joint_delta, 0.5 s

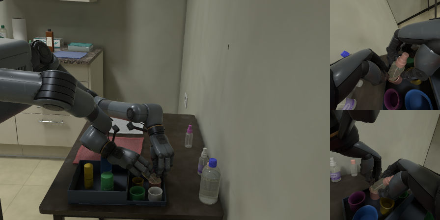R joints 93 12 -110 88 -152 88 -13, 569 67 826, 63 24 -74, 67 -64 37, 29, tips 17 22 124, 26 69 125, 6 66 125, -13 40 67. L joints 28 32 -31 97 53 -62 -9, 612 92 816, 1 -10 -99, -67 74 -8, 0, tips 17 -40 122, 24 -58 124, 6 -54 124, -13 -41 61. Torso joints 620. Base. Camera 771 -869 1420, -14 93 -35, 98 18 6

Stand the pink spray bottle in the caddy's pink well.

R500500500499500500500483t501511498i499493499m500497498r500500495 L515503506489515492494510t500510502i500492501m500489501r500500503 B500500500
